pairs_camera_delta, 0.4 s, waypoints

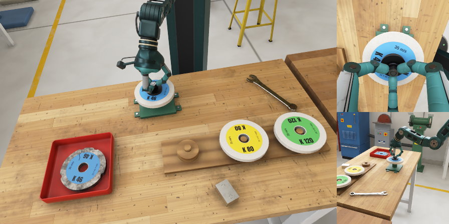R -53 -95 845, 9 63 77, 31 -75 58, 19, tips 0 -18 136, 16 9 137, -15 9 137. Base. Camera 697, -9 -63 -77

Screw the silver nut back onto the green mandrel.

position x=+0 y=+0 z=+1 rotation rx=+2.8 ry=+18.0 rz=+21.6 grip=-17 thumb thumb_x=+0 thumb_y=+3 thumb_z=-3 index index_x=-6 index_y=-3 index_z=-3 middle middle_x=+4 middle_y=-2 middle_z=-4
